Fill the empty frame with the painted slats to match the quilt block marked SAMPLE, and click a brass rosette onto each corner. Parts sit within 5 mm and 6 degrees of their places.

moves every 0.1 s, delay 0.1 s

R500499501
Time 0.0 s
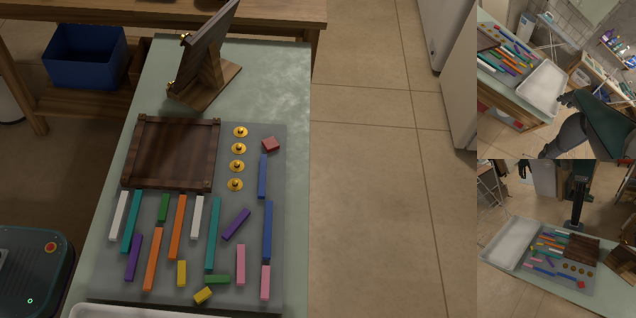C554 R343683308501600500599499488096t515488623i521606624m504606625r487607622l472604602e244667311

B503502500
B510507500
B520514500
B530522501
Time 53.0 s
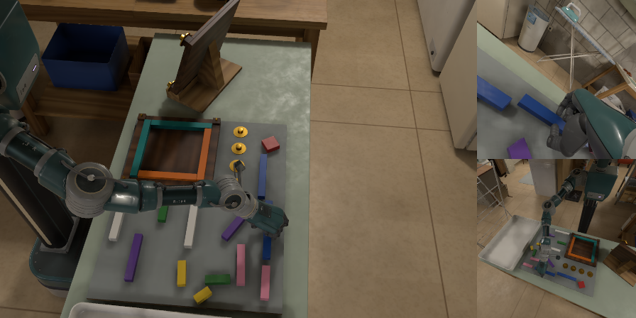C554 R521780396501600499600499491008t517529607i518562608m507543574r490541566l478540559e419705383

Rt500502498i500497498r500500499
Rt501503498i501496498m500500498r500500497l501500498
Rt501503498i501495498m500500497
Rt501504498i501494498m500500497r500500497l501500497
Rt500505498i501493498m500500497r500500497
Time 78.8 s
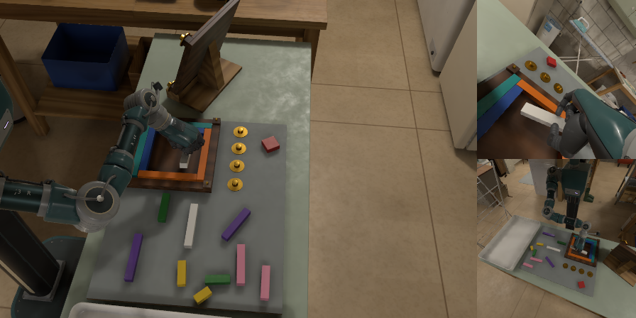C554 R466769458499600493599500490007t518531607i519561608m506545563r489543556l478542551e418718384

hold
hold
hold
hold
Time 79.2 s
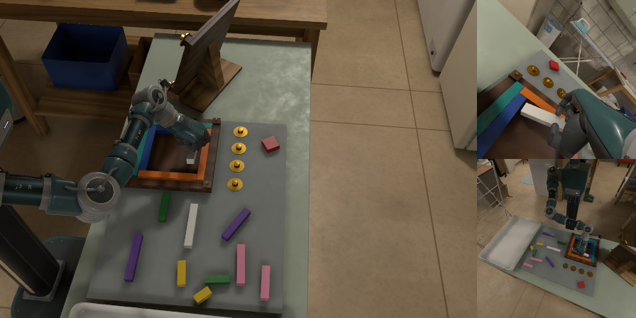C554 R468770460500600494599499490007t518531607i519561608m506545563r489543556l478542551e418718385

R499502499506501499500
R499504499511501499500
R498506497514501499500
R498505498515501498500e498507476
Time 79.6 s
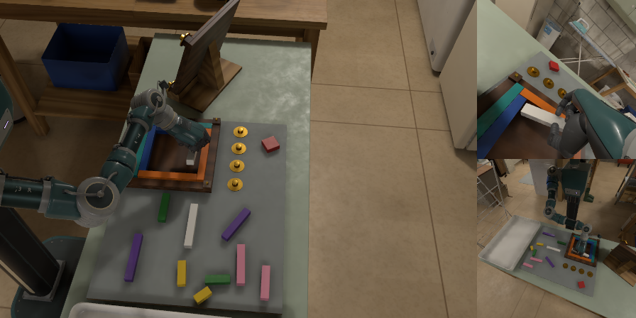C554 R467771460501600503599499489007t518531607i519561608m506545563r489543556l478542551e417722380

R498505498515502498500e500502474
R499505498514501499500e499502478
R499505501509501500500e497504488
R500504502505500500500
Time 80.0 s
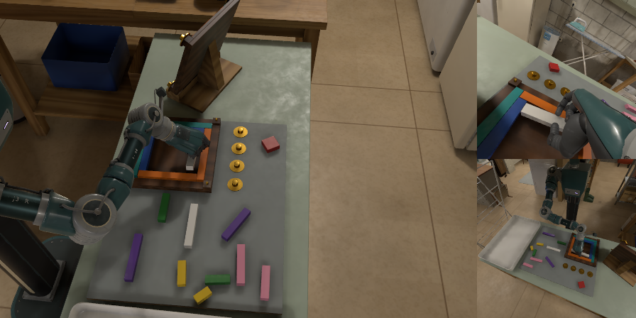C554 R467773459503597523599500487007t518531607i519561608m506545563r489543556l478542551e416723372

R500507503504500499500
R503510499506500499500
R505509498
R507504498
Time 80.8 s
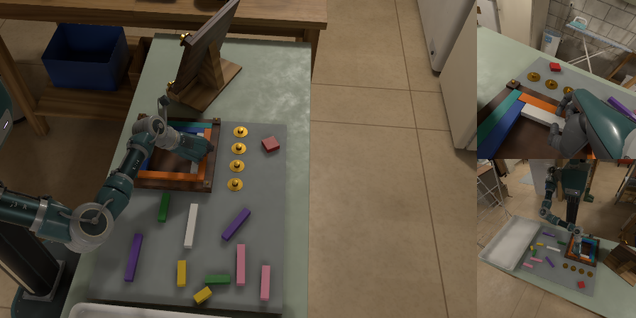C554 R470777460504595530599500487007t518531607i519561609m506545563r489543556l478542551e415725370

Rt500502499i500498499
R499500501t500499500i500501500
hold
Rt500497500i500502500
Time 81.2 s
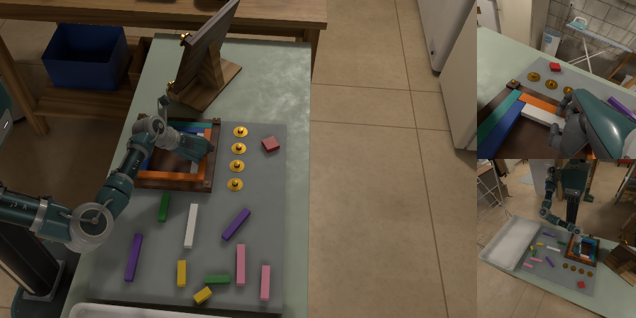C554 R470777460504595530599500487008t518530607i519562608m506545563r489543556l478542551e415725370

R499500500t500497500i500505500m500500501r500500501l500500501
Rt500497500i499505500m500499505r500499502l501498503
Rt500498499i499504499m500500506r500498506l500499503
Rm500500506l501498505
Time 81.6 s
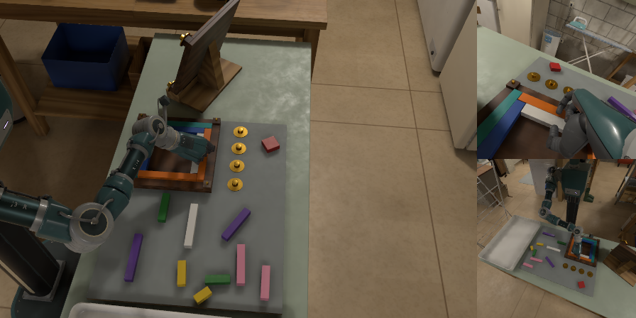C554 R470777460504595530599500487014t518527607i518567608m506544567r490541559l478540554e415726370

Rm500499505r500499504
Rm500499504r500499503l501499504
Rm500499503r500500502l500500502
Rm500500502r500500502l500500502
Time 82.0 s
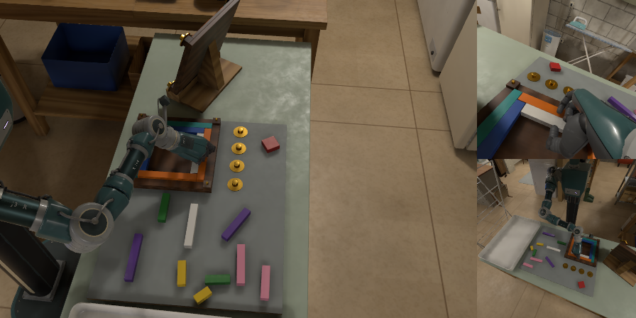C554 R470777460504595530599500487014t518526606i518567608m506544573r490540564l478539558e415726370

R499500501r500500502
Rm500500501
hold
R499500500
hold
R499496500t499498500i499502500
R499490500
R499485493499500500500
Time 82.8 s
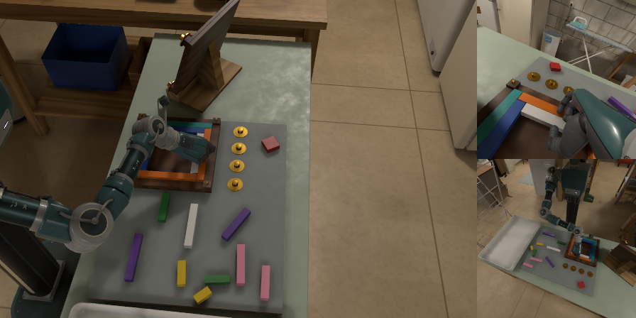C554 R470776460504595530599500487016t517525606i517568608m506544574r490540566l478539559e415725370

R498485480497500500500
R499487465494499501500e505489472
R499491455493499501500e503488465
R499494451493499501500e500489462
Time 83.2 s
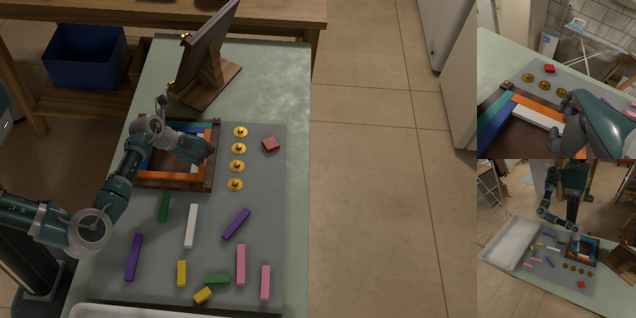C554 R470771450503597524599500488017t517524606i517569608m506544574r490540566l478539559e416722360

R498497450493499501500e496491462
R498499450492499501500e495490463
R498500451492499501500e493490464
R498501451492499501500e491490464
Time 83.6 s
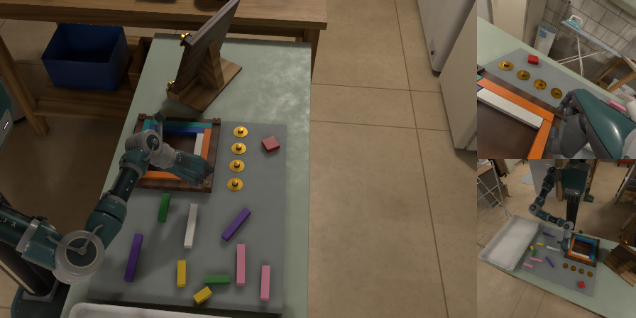C554 R469770429502599515599500489017t517524606i517569608m506544574r490540566l478539559e414718345

R498501451493499501500e489490465
R498506453493499501500e488492468
R498513458493499501500e488495474
R499518467493499500500
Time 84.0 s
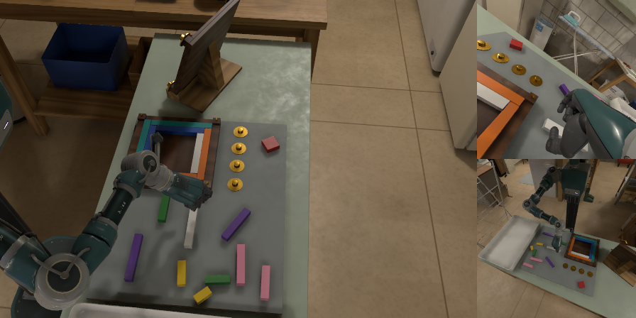C554 R468771409501600505600500490017t517524606i517569608m506544574r490540566l478539559e409715332

R499519476494499500500
R499515486
R499508494
hold
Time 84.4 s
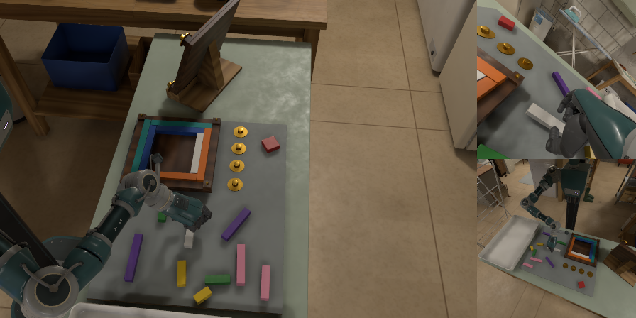C554 R468778399500600499600500491017t517524606i517569608m506544574r490540566l478539559e406716328

hold
hold
hold
R499504502t500503500i500497500
R499508502t501505500i501495500
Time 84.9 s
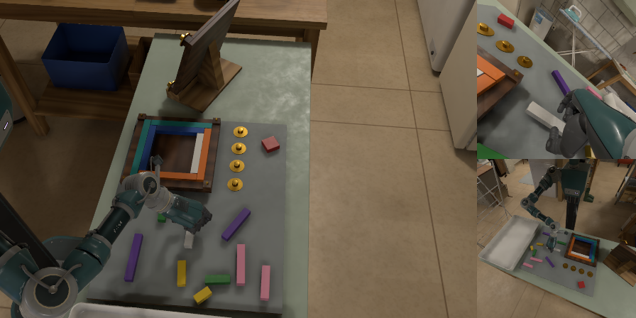C554 R468779399500600499600499491017t517525606i517569608m506544574r490540566l478539559e406716329

R499508502
Ri501495500
Ri500495500
Rt500501500i500495500
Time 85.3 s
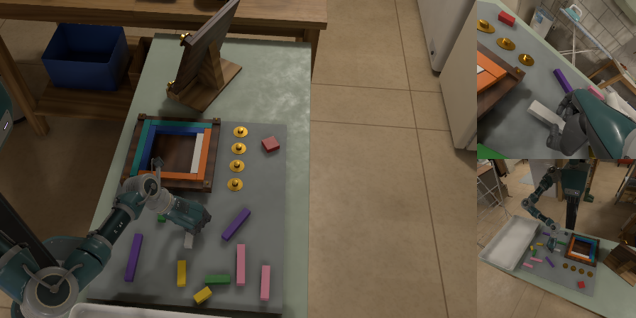C554 R468781400500600499600500491009t518529606i518563608m506544574r490540566l478539559e406717329

Rt500502500i500495500
Rt500500499i500498499
Rt500504498i501495497m500500498r500500498l501500498
Rt501507496i502493495m500500497r500500497
Rt501508497i502492496m500500497l501500497
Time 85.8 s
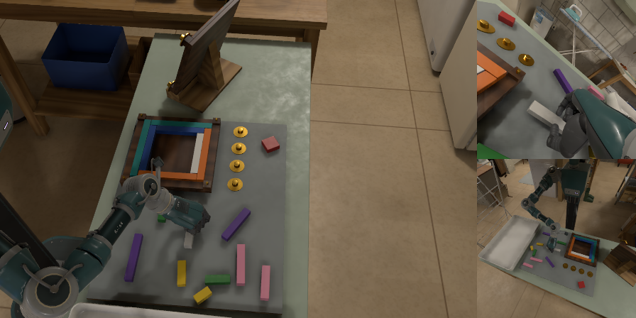C554 R468781400500600499600500491008t518530606i518562608m506544572r490540564l479539558e406717329

Rt501509496i502490495m500500497r500500497
Rm500500497r500500497l501500498
R500493501499500500500t500508496m500500497l501500498
R500481501m500500497r500500497l500500498
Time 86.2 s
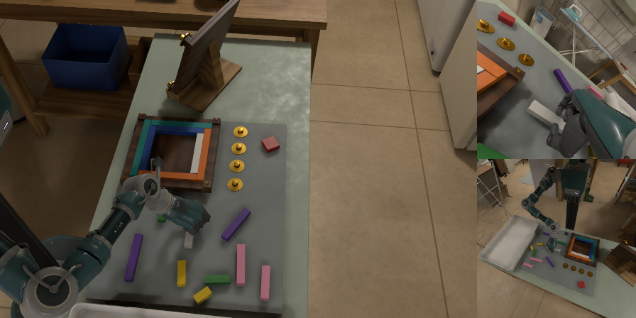C554 R468780400500600499600500491008t518530607i519562608m506544569r490540561l479539555e406717329

R498474504500497500500
R496477508501491500500m500500497r500501497l500500498e503485493
R493483513500485500500
R492484518500482500500m500500497r500501498l500501498
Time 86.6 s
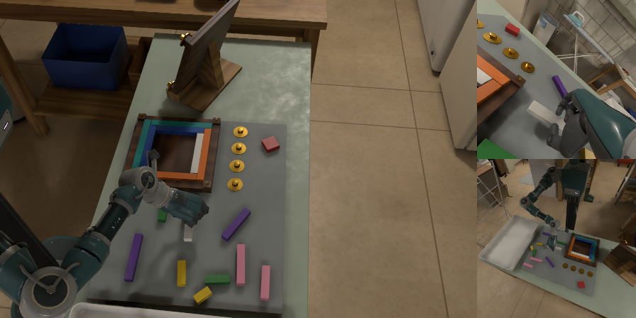C554 R467771402500600499600500502008t518530607i519562608m506544565r490540558l479539553e408712327

R490485522501481501500
R490488523501480501500
R489492522501480500500m500501499r500501499l500501499
R490496522501480500500
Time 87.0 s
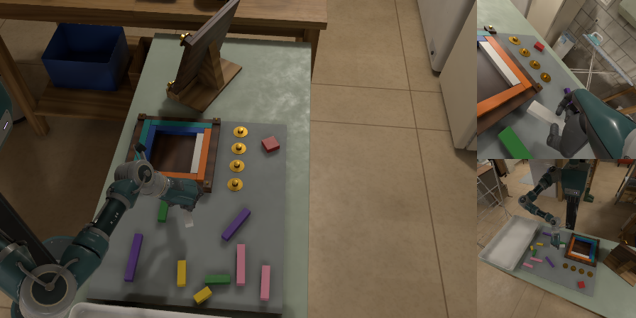C554 R463767411500600500596500529008t518530607i519562608m506544563r490541557l478540552e409709327

R490498522501480501500e505493503
R490500523501480501500r500502499l500501500e507492505
R490499522501481501500
R490500522501481501500
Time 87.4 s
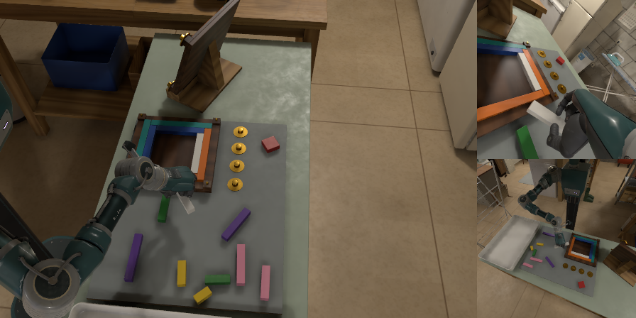C554 R460766420499600501584501554008t518530607i519562608m506545563r490543556l478542551e412706329

R490499522501480501500
R490499522501480501500
R490499523501480501500
R490500523501480501500
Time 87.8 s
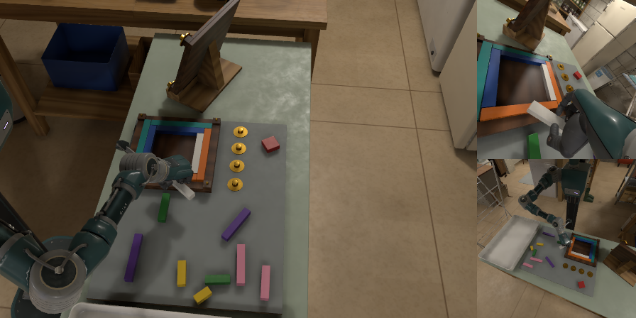C554 R456766428497600501566501575008t518530607i519562608m506545563r490543556l478542551e415704333

R490500523501480501500e510491513
R490501522501481501500
R490502522501481501500
R490504522500480501500
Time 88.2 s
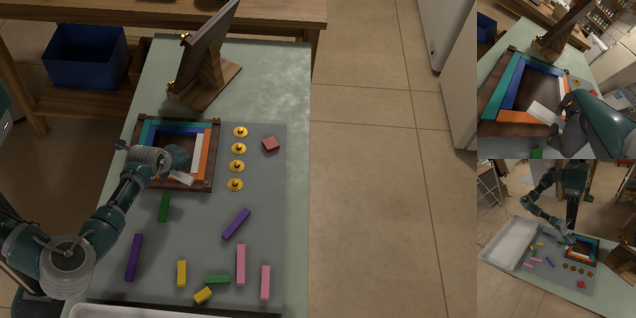C554 R452767437495600501543501590008t518530607i519562608m506545563r490543556l478542551e419701339

R490505521500480501500
R491504520500482501500
R493504516500484501500
R495503512500486501500
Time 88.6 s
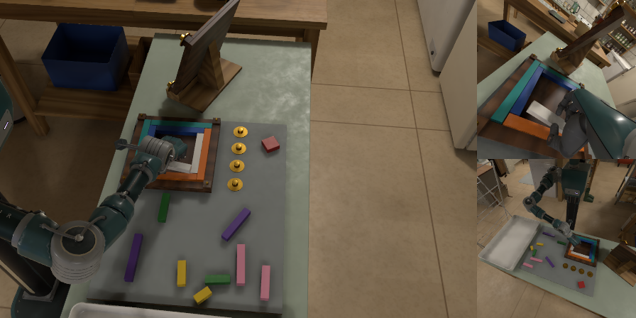C554 R449769445494600499519502598008t518530607i519562608m506545563r490543556l478542551e421702347

R496502508501490501500
hold
R499500501500499500500
hold
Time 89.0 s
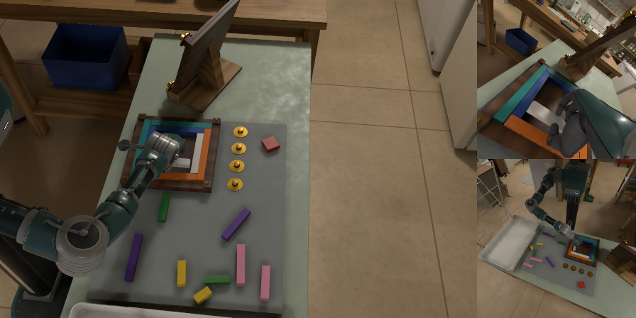C554 R449769447493600499510501600008t518530607i519562608m506545563r490543556l478542551e422704349

hold
R499506501500501499500
R500512501500502499500e500503503
R501512500
R502506500499501499500
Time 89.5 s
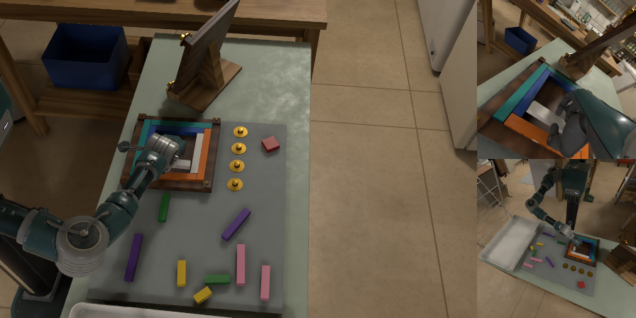C554 R449772446493600499511501599008t518530607i519562608m506545563r490543556l478542551e422705350

R500507500499501496500
R497510499500500493500
R496509495
R497505493500500498500
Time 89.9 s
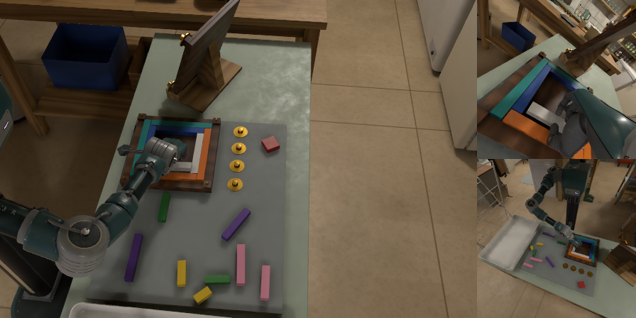C554 R449776446499600499512501599008t518530607i519562608m506545563r490543556l478542551e421705348

hold
hold
R500503499
hold
hold
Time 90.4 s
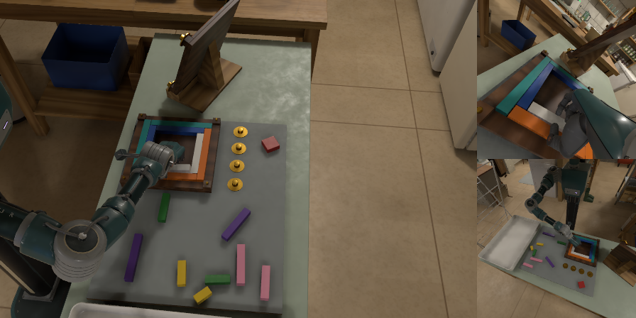C554 R449776444500600499512501599008t518530607i519562608m506545563r490543556l478542551e421705347

R501498503500501506500
R501492506500502512500
R501484507501502511500
R499480505501501506500
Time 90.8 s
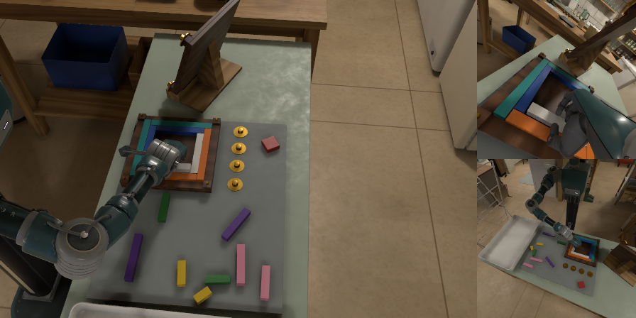C554 R449773446489599500514501599008t518530607i519562608m506545563r490543556l478542551e421706349

R498485502
R499493501500500501500
hold
hold
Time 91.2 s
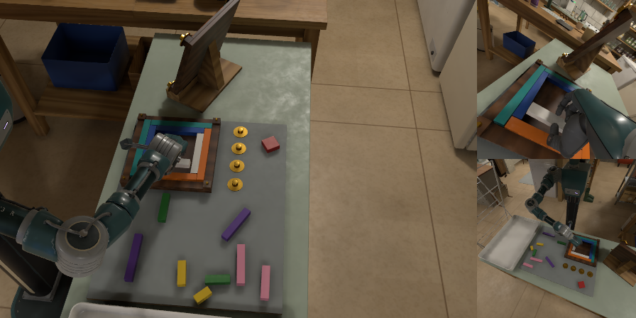C554 R449769446486599501514501599008t518530607i519562608m506545563r490543556l478542551e422704349

hold
R498507501500499503500
R498512502501498506500
R500512502
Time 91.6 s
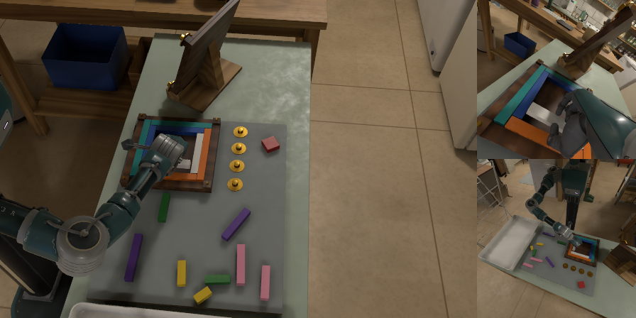C554 R448772446482598501513501599008t518530607i519562608m506545563r490543556l478542551e421707351

R502506501
R500507499500500496500
R497510498500500493500t501509495i501491496e499499495
R497509495
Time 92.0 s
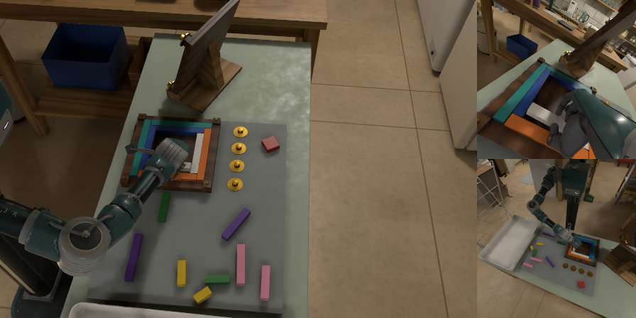C554 R449775446485599501512500599008t518530607i519562608m506545563r490543556l478542551e420708350

R498505494
hold
R499501498
hold
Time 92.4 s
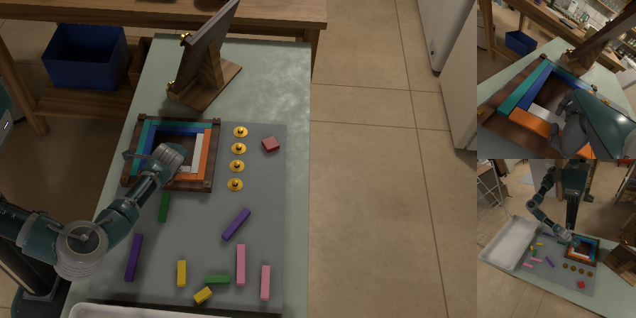C554 R448777444487599502512500599008t518531607i518563609m506545563r490543556l478542551e420708349

hold
Rt501506497i501492496
R499500501t500502499i500497499
Rt500499500i500501500
Rt500498500
Rt500497500i500503500
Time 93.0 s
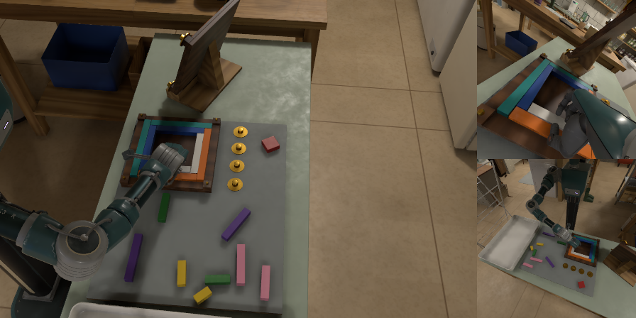C554 R448777444487599501512500599008t518530607i518563609m506545563r490543556l478542551e420708349

Rt500496500i500505500m500499503r500498502l500499502
Rt500498500i499504499m500499507r500499504
Ri499502499m500499509r500498507l501498505
Rl501499503
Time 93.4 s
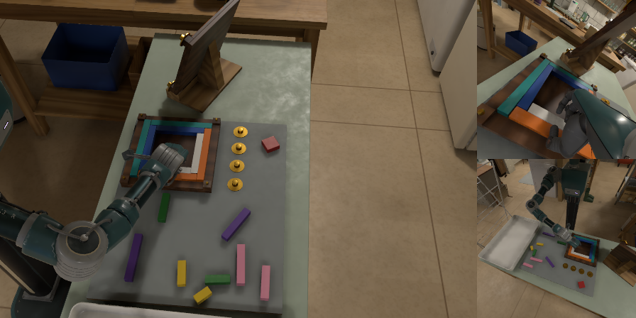C554 R448777444487599501512500599014t518527607i518567608m506543567r490542559l478541553e420708349

Rm500500504r500500504
Rm500500503r500500502l500500502
Rr500500502
R499501501
Rr500500502l500500502
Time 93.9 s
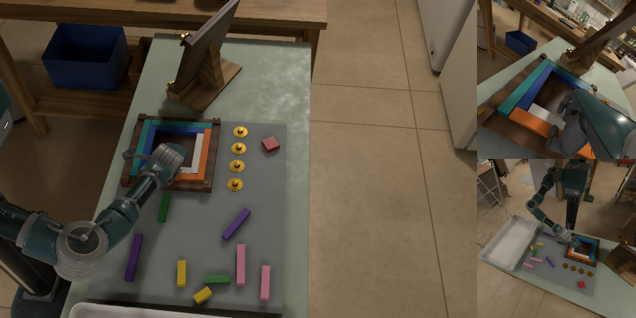C554 R448777444487599501512500599013t518527607i517567608m506543574r490541565l478540557e420708349

Rr500499501
hold
Rt499500500
R499499501t499497500i500502500l501499501
R499493501
R499487500499501499500
R497486492499507499500
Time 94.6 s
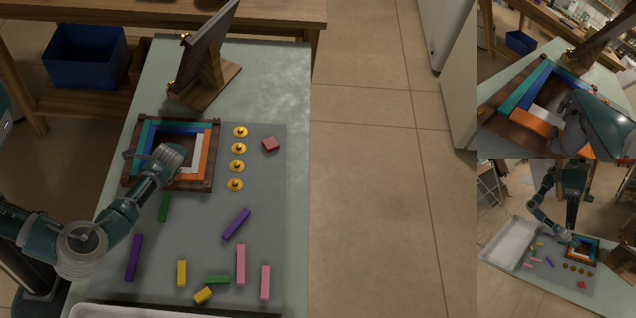C554 R448775444487599501512500599017t517524606i517569608m506543574r490540566l479539560e420707348

R494489483499513499500
R492491475500517499500
R492490472500518498500
R491493470500519498500e486490466
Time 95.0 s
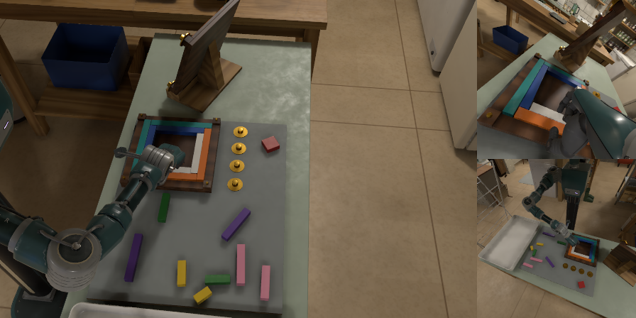C554 R446771437489599503530501595017t517524606i517569608m506543574r490540566l479539560e417702336

R491496470500520498500
R491499470499520499500
R491501470499520499500
R491500470499519499500
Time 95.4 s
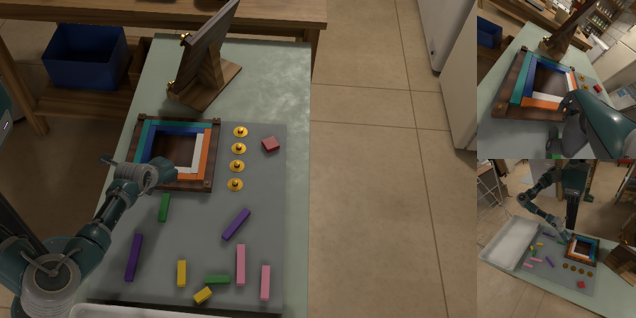C554 R443769424493600505554500584017t517524606i517569608m506543574r490540566l479539560e409702323

R491500470499519499500
R491500471499520498500
R491500471498520498500
R491500470498519499500
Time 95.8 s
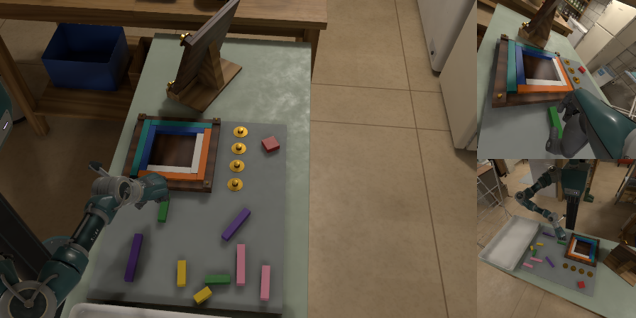C554 R440769411496600506575499566017t517524606i517569608m506543574r490540566l479539560e399707314

R492500470498519499500
R492500470498519499500e478502483
R491500471498520499500e479501484
R491500470498520500500e480500486
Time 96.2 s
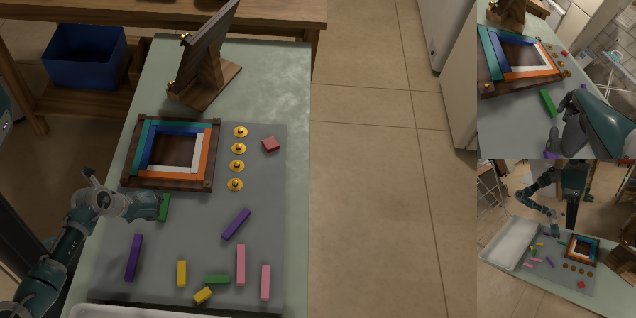C554 R437769399499600504590499543017t517524606i517569608m506543574r490540566l479539560e389708307

R491501470498519500500e479500487
R492505470498519500500e480501488
R492509471498519499500e481503491
R492514474498519499500
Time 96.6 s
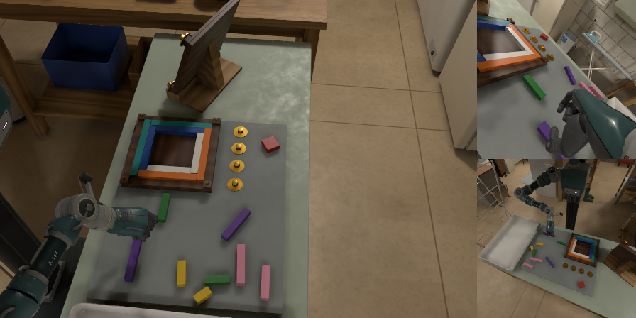C554 R433771386500600502598499517017t517524606i517569608m506543574r490540566l479539560e381709303

R493516477498517500500
R495515483499515500500
R496512488499512500500
R497507494499507500500
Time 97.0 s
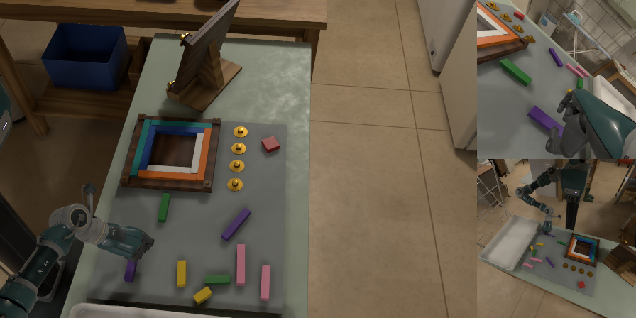C554 R431777377501600501600499495017t517524606i517569608m506543574r490540566l479539560e377712302

hold
R500500501
hold
hold
hold
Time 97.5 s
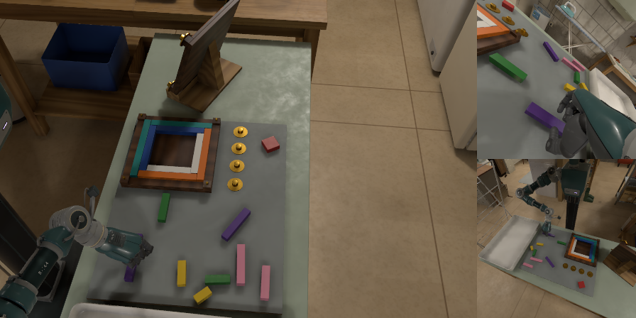C554 R431778376501600500600499491017t517524606i517569608m506543574r490540566l479539560e377713302

R499505501499500500500t500503500i500497500
R499510501t501505500i501495500
R499509501
Ri500495500
Rt500502500i500495500
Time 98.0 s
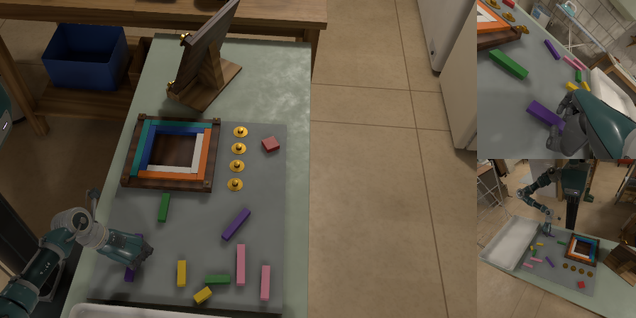C554 R431781376501600499600499491011t517528606i518565608m506543574r490540566l479539560e377714303

R499500501i500495500
Rt500502500i501495500
Rt500500499i500498499
Rt500504498i501495497m500500498r500501498l500501498
Rt500507496i501492495m500500497r500500497l500500497
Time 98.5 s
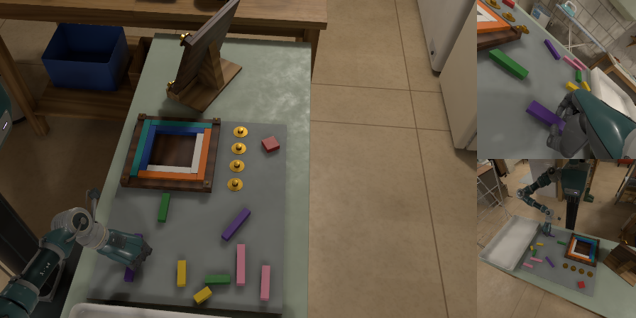C554 R431781376501600499600499491008t518529606i518561608m506543574r490540565l479539559e377714303

Rt501508496m500500497l501500497
Ri502491495m500500497r500500497l501500497
Rm500500497r500500497
R500493501m500500497l500500498
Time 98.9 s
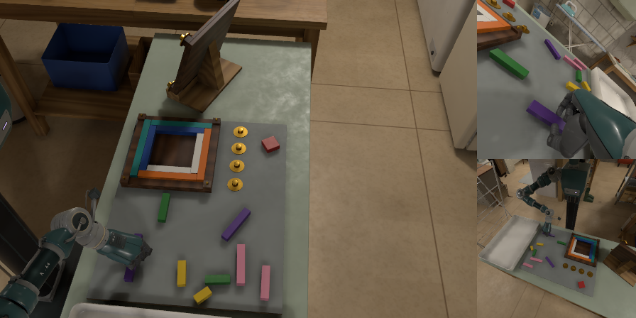C554 R430781376501600499600499491008t518530606i518562608m506543570r491540561l479539555e377714303

R500481501m500500497r499500497l500500498
R500471508e509490499
R500469521m500500497r500501497l500501498
R502474537
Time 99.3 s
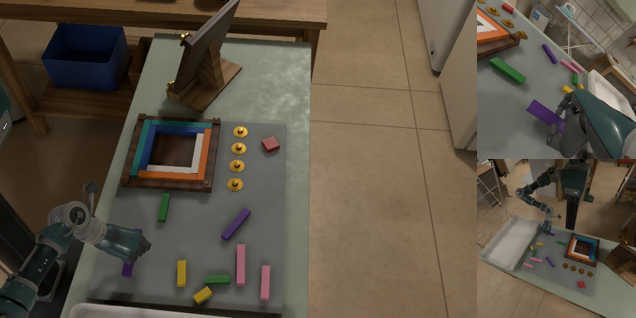C554 R431772379501600499600499490008t518530607i518562608m506543567r490540559l479540553e381712303

R504482549501500500500m500500497r500501498l500501498
R505490556e541519542
R504496558501500500500e539519547
R504498558501500500500t499507496m500501499r500502499l500501499e534519551
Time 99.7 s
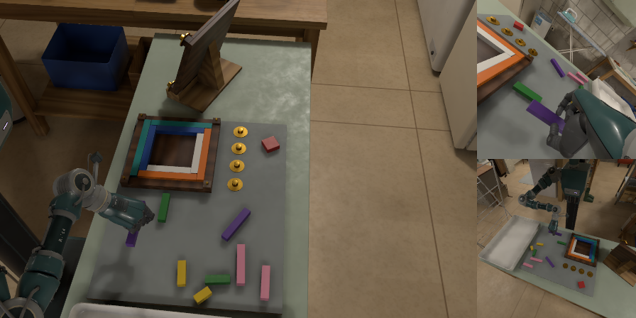C554 R433767400501600501600499491008t518530607i518562608m506543564r490541557l478541551e397719320

R503500557501500500500e528519552
R504499557501500500500e525515553
R504500558501500500500e522512554
R504500558502500499500e518510555
